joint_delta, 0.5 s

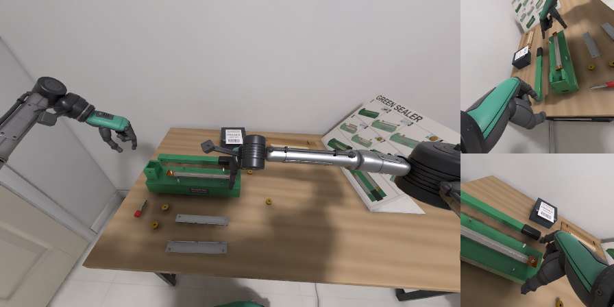R joints 84 48 -87 121 39 -80 96, 500 -97 89, 6 15 -99, 96 -27 2, 71, tips 16 -11 123, 15 106 124, 7 44 74, -10 40 66, -21 39 59. L joints 76 34 -39 52 86 -93 -68, 621 262 144, -1 0 -100, -20 98 0, 14, tips 15 -26 124, 15 -67 125, 6 -43 74, -10 -40 66, -21 -39 59. Torso joints 230. Base. Head -10 33. Camera 149 -15 489, 74 -15 -66, -17 -98 2

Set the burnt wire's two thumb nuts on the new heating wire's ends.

R505599503566526559394478t499516501i500485502m500500500r500500500l500500500 L398573527719500558671502t500501500i500499500m500500500r500500499l501500500 B500500500
